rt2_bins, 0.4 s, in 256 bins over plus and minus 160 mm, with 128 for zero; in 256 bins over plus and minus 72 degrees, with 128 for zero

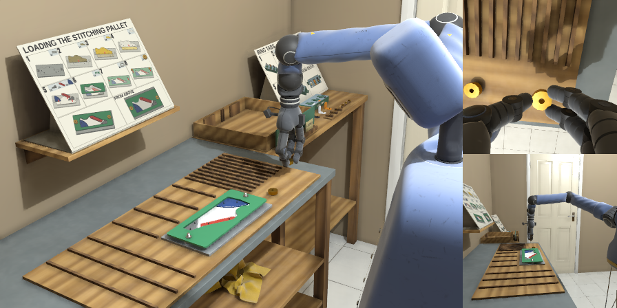R 659 -618 77, 0 1 -100, 4 -100 -1, 19, tips 0 -22 176, 15 20 178, -15 19 178. Base. Camera -132 906 826, 51 -77 -39, -84 -54 -3

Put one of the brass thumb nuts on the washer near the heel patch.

0 133 201 130 128 128 146 250 128 131 127 128 127 128 128 126 127 128 128 128
